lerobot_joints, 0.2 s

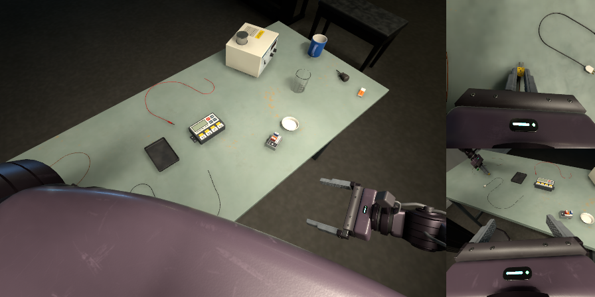R joints 56 80 -98 116 -19 25 -147, 359 -149 1068, 12 83 -54, 99 -9 8, 110. L joints -51 38 20 70 -32 15 -164, 151 530 819, 50 -13 -86, -24 -97 1, 15. Torso joints 945. Base. Camera 114 25 1639, 46 18 -87, 37 -93 0
{"right_j1.pos": 55.7, "right_j2.pos": 79.6, "right_j3.pos": -97.7, "right_j4.pos": 115.8, "right_j5.pos": -19.2, "right_j6.pos": 24.6, "right_j7.pos": -147.2, "right_grip.pos": 100, "left_j1.pos": -51.1, "left_j2.pos": 37.7, "left_j3.pos": 20.1, "left_j4.pos": 69.5, "left_j5.pos": -32.4, "left_j6.pos": 15.3, "left_j7.pos": -164.0, "left_grip.pos": 13, "t1.pos": 945.3, "forward.pos": 0.0, "left.pos": 0.0, "turn_left.pos": 0.0}

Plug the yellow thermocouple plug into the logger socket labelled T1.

{"right_j1.pos": 55.7, "right_j2.pos": 79.5, "right_j3.pos": -97.7, "right_j4.pos": 115.8, "right_j5.pos": -19.2, "right_j6.pos": 24.6, "right_j7.pos": -147.2, "right_grip.pos": 100, "left_j1.pos": -53.8, "left_j2.pos": 41.4, "left_j3.pos": 19.4, "left_j4.pos": 69.9, "left_j5.pos": -33.2, "left_j6.pos": 18.8, "left_j7.pos": -159.1, "left_grip.pos": 0, "t1.pos": 945.7, "forward.pos": 0.0, "left.pos": 0.0, "turn_left.pos": 0.0}
